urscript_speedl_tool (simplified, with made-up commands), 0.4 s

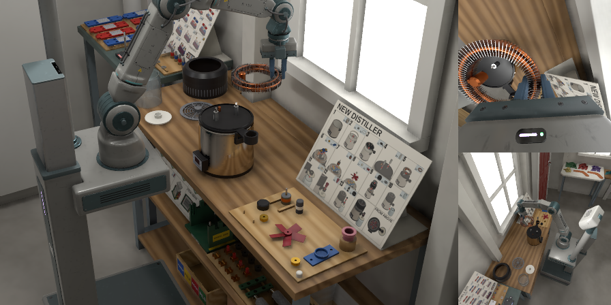R 161 1033 2050, 1 100 -1, 100 -1 10, 24. Base. Camera 1363, 0 55 84, 100 0 0

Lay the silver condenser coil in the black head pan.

speedl(in_tool([-0.092, -0.165, 0.094, 0.00, 0.00, 1.21]), a=5)
rq_move(233)
set_base([0.000, 0.000, 0.000])
